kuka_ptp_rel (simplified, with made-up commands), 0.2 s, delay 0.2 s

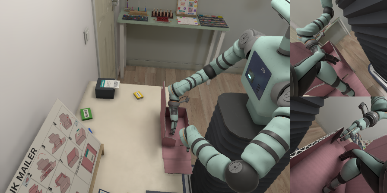R joints 23 25 -40 94 80 -74 -31, 375 -49 13, 8 3 -100, 1 100 3, 81, tips 13 -10 103, 18 89 104, 4 90 106. L joints 51 52 -83 109 94 -38 -20, 316 79 49, -10 -6 -99, -4 100 -5, 81, tips 13 10 103, 18 -88 104, 3 -89 106. Torso joints 333. Base. Camera 540 779 907, 0 -77 -64, -100 -4 6

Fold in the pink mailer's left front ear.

R: PTP_REL {A1 -0.02, A2 0.01, A3 -0.01, A4 0.06, A5 -0.04, A6 -0.01, A7 0.04}
L: PTP_REL {A1 -0.11, A2 0.40, A3 0.00, A4 0.38, A5 -0.07, A6 0.06, A7 -0.05}
